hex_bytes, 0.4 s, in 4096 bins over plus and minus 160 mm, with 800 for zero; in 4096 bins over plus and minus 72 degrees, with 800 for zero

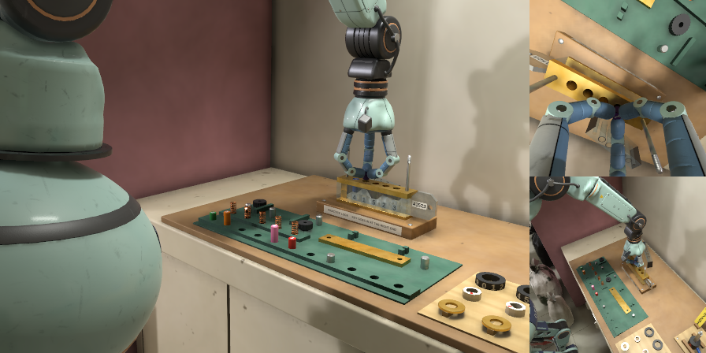R 189 264 978, 0 100 0, -71 0 71, 7, tips 0 -13 131, 10 5 132, -10 6 132. Base. Camera 341, 0 26 97, 100 -1 0

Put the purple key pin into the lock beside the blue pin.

805800855800807805FFF800800800800800800800800800800800800
